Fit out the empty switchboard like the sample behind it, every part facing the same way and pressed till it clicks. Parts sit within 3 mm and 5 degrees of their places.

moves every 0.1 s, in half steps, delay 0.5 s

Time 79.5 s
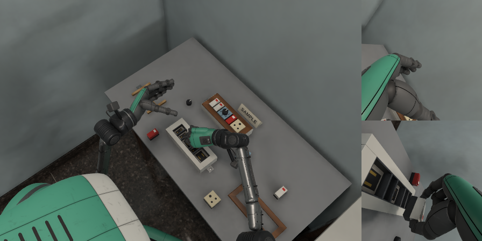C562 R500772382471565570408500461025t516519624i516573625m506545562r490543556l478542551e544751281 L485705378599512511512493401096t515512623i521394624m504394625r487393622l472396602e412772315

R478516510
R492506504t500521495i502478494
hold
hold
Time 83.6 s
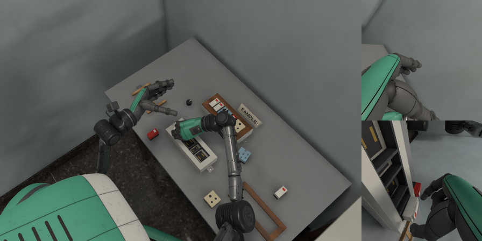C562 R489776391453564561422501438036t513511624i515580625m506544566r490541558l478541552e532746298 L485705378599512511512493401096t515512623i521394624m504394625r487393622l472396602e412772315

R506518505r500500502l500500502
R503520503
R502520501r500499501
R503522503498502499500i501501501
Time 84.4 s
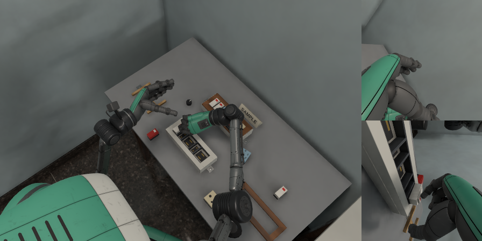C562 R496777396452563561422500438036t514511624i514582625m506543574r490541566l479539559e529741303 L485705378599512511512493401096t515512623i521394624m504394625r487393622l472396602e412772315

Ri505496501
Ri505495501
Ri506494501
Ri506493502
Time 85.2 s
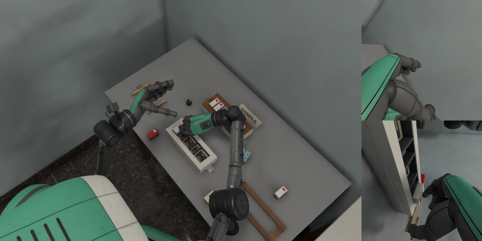C562 R497780397450562560421497438038t514511624i512586625m506543574r490540566l479539559e527739305 L485705378599512511512494401096t515512623i521394624m504394625r487393622l472396602e412772315

Ri503490500 L486500507507506511500e459494536
Ri503489500 L474502512513510519500e430488556
Rt501503500i503488500 L466508519516514524500e409480562
Rt501503500 L461512525519518527500e406474557
L460516526520518529500e417474543
Rt500503500 L460520526520518529500
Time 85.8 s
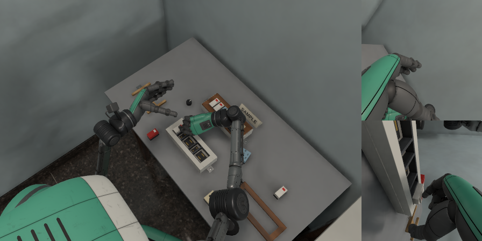C562 R497780397450562560422497438036t514513624i512585625m506543574r490540566l479539559e527739305 L484705378599514510511495401096t515512623i521394624m504394625r487393622l472396602e409771318

L464520525520518529500
Rt499500500i503497500 L465524526521520528500
Rt500506499i503489500m500500499r500500499l500501499 L465524523522520529500
Rt501514498i504481499m500500497r500500497l501500497 L465526523521518531500
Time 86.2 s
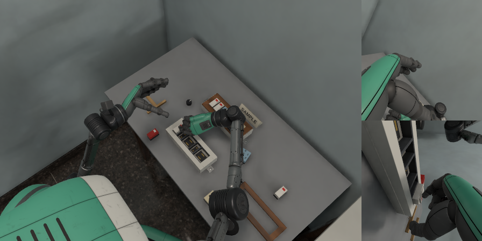C562 R497780396450562560422497438031t515518624i512584625m506543574r490540566l479539559e527739305 L477707380596529503500508400096t515512623i521394624m504394625r487393622l472396602e392767329

Rt502519496i505475498l501500497 L466526521521518531500
Rt501516496i504474497m500500497r500500497l501501497 L469528521520518529500
Rt501510497i505474496m500500497r500500497l501500497 L469528521520518529500
Rt500506499i504474496m500500497r500500497l500500498 L471530522520518529500
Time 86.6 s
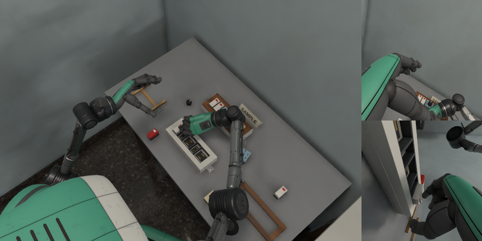C562 R497780397450562560422497438029t515519624i512585625m506543574r490540566l479539559e527739305 L470712383588548497484522404096t515512623i521394624m504394625r487393622l472396602e380762333

Rt500503500m500500497r500500497l500500498 L472530524521518531500
Rt500501500i505474496m500500497r500500497l500500498 L474532522521518531500
Rt498479505i502492501m500500506r500501505l500500505 L473532519521518531500
Ri502490501m500500506r499502505l499501505 L473532519520518529500
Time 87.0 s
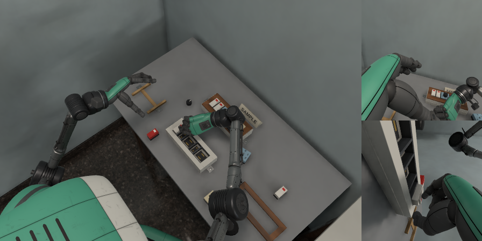C562 R496780396449562560422497437009t517538620i513581625m506543571r490540562l479539556e527739305 L463717386575566495467531411096t515512623i521394624m504394625r487393622l472396602e372757335

Ri503489500m500500506r500500506l500500506 L473532519520518529500
Ri504485500r500500502l500500502 L473534519520518529500
Ri504482499m500500501 L473534519521518531500
Ri505480499r500500501 L472534518521518531500
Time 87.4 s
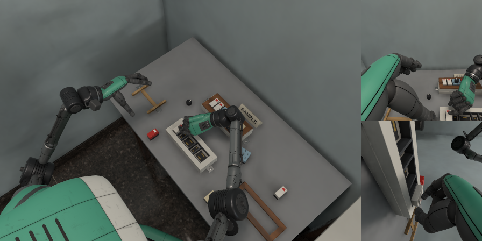C562 R496780396449562560422497437005t517541620i513580625m506543567r490540559l479539553e527739305 L456724389559581498449535421096t515512623i521394624m504394625r487393622l472396602e365752337

Ri505478498 L472534518521518531500
Ri505477497 L475536518520518529500
Ri505476497 L475536518520518529500
Ri506474496 L475536518520518529500
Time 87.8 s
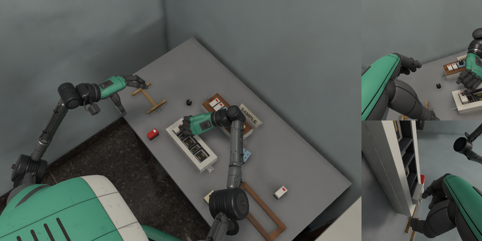C562 R497780396450562560422497438027t515521625i512583626m506543574r490540565l479539559e527739305 L450730392541591504433533434096t515512623i521394624m504394625r487393622l472396602e360748337

Ri506473496 L475538518521518531500
Ri506472495 L475538518521518531500
Ri506471495 L475538518521520531500
Ri506470494 L475536518520518529500
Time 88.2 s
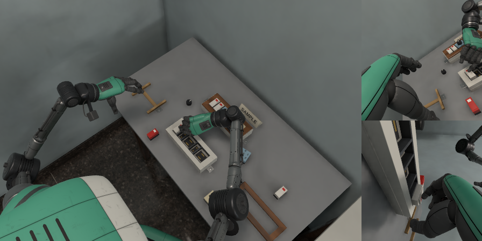C562 R497780396449562560422497437027t515520625i513581626m506543574r490540566l479539559e527739305 L443737394523596514419527448096t515512623i521394624m504394625r487393622l472396602e356745337

R508536509i506469493 L475536518518516528500
Ri506468493 L479534516515514526500
Ri506467492 L483528514510512519500
R508522509501506493500 L490520512507508511500
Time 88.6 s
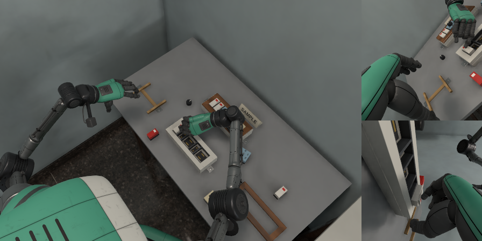C562 R496779396449562560422497437026t515520625i513580626m506543574r490540566l479539559e527739305 L437743397505596527409516462096t515512623i521394624m504394625r487393622l472396602e352742336

R503496505500512497500i506466491 L497512510
R496478502500522497500e540534455 L501506508
R487474497500530497500i504480492
R472472490503536497500i498516506
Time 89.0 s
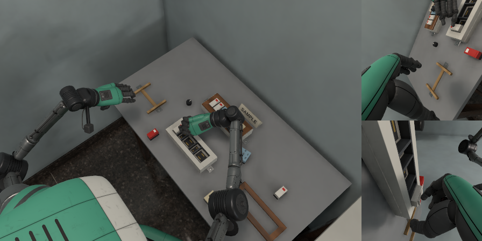C562 R496779396449562560422497437025t515520625i513579626m506543574r490540566l479539559e527739305 L431749399491592539404502474096t515512623i521394624m504394625r487393622l472396602e349739335

R465480486503540497500i496525508
R461486488501540498500i496524507
R460492492501538498500i498513502
R461496494500538500500
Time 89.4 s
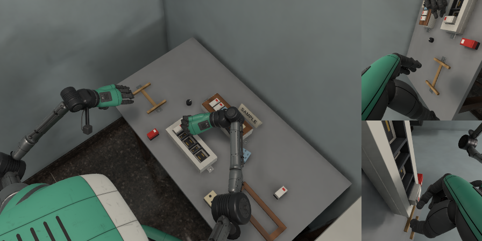C562 R496777396455563563417496445009t515520625i519546618m506543574r490540566l479539559e533745298 L430751401490591541403500476096t515512623i521394624m504394625r487393622l472396602e348739334

R462498492500540500500
R461500491500540500500
R458502491501540498500
R458504491501538498500
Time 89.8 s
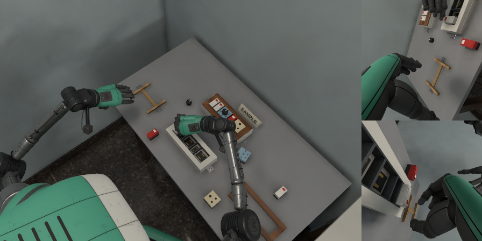C562 R490773394475563573405498469020t515521625i515569625m506543574r490540566l479539559e537752288 L430751401490591541403500476096t515512623i521394624m504394625r487393622l472396602e348739334

R457504492500538500500
R461506494500540500500
R460506495501540498500
R461508494501540498500
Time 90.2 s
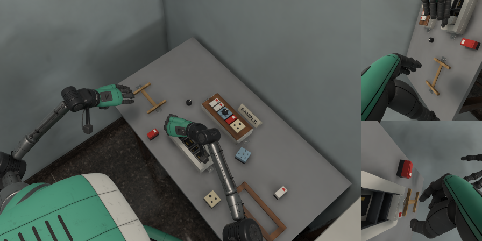C562 R483773393496563577400499495022t515520625i515573625m506543574r490540566l479539559e537756283 L430751401490591541403500476096t515512623i521394624m504394625r487393622l472396602e348739334

R463506495501540498500e435532500
R463510495498540499500e442520507
R464510496498540499500e441514511
R464510496500540497500
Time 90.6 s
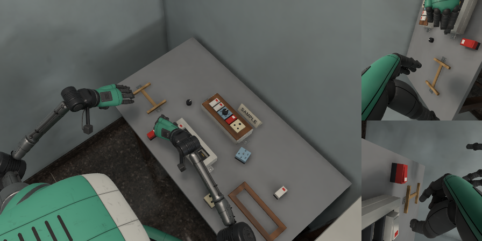C562 R475774392516563576402499522022t515520625i515573625m506543574r490540566l479539559e529762281 L430751401490591541403500476096t515512623i521394624m504394625r487393622l472396602e348739334

R464512496501540498500
R464512496501540498500e427508509
R467516496498538499500e445498519
R474514497500530497500e464490525
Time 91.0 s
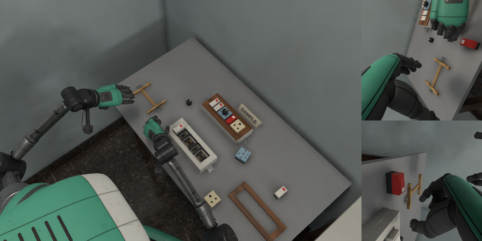C562 R468776391536563568412500547022t515520625i515573625m506543574r490540566l479539559e517767282 L430751401490591541403500476096t515512623i521394624m504394625r487393622l472396602e348739334

R480514499501522498500e476490519
R487512497500514500500e485492511
hold
hold
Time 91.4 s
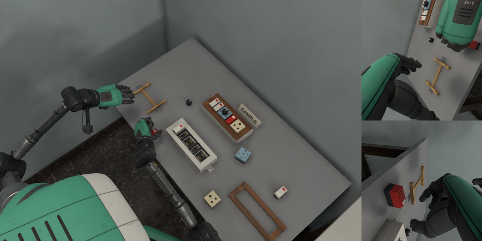C562 R461779389555564554430500571022t515520625i515573625m506543574r490540566l479539559e503769284 L430751401490591541403500476096t515512623i521394624m504394625r487393622l472396602e348739334

R500500500
hold
R500502500
R501514498e516498503
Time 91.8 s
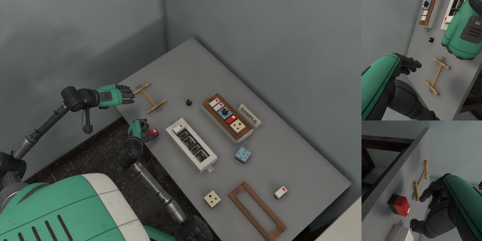C562 R458781389561563547438500579022t515520625i515573625m506543574r490540566l479539559e500767287 L430751401490591541403500476096t515512623i521394624m504394625r487393622l472396602e348739334

R504528495e529494506
R505536497500498500500e534492510
R504534498e529490509
R501530498e517494504
R501522498
R500514497500500500500
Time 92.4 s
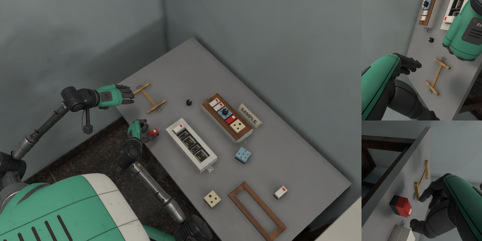C562 R459784388561563547438501579022t515520625i515573625m506543574r490540566l479539559e502767288 L430751401490591541403500476096t515512623i521394624m504394625r487393622l472396602e348739334

hold
hold
hold
Rt501507500i500495500
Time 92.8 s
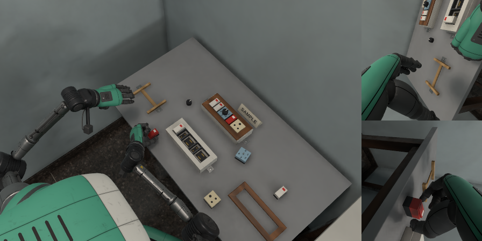C562 R459789388561563548438500578022t515520625i515573625m506543574r490540566l479539559e506765289 L430751401490591541403500476096t515512623i521394624m504394625r487393622l472396602e348739334

R500498500
Rt500507500
Rt500506500i500495500
Rt500505500i500495500
Rt500505500i500495500
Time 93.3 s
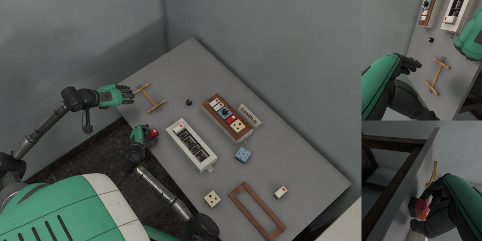C562 R459791388561563548438500578018t515523625i515571625m506543574r490540566l479539559e506766288 L430751401490591541403500476096t515512623i521394624m504394625r487393622l472396602e348739334

Rt500505500i500495500
Rt500505498i500495498
R500500500t501513496i502487496m500500497r500500497l500500498
Rt502520492i503480492l501500497
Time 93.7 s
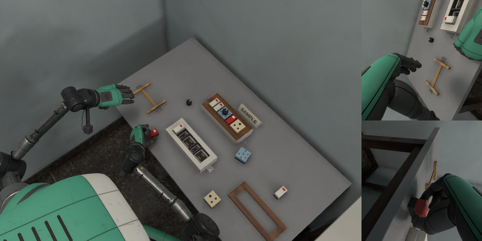C562 R459790388561563548438500578009t515530625i515566626m506543574r490540566l479539559e506766288 L430751401490591541403500476096t515512623i521394624m504394625r487393622l472396602e348739334

R501490498t502521492i503480493m500500497r500500497 L500502500
R504470493t502521492i504479493m500500497r500500497l501501497 L499504502
R515446489m500500497r500500497 L497504503
R531430484m500500497r500500497l500500498 L499502502
R554426480i502479492m500500497r500500497l500500498
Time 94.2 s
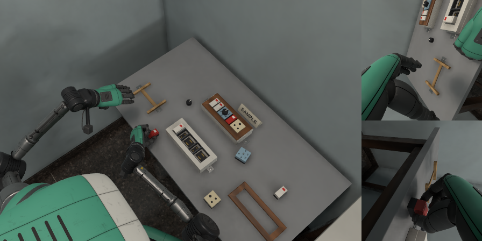C562 R459791388561563548438500578007t515532624i515564625m506543573r490540565l478539558e506766288 L430751401490591541403500476096t515512623i521394624m504394625r487393622l472396602e348739334

R573434472
R588450467t502520493m500500497r500501497l500501498
R595468462e578496463
R597484462
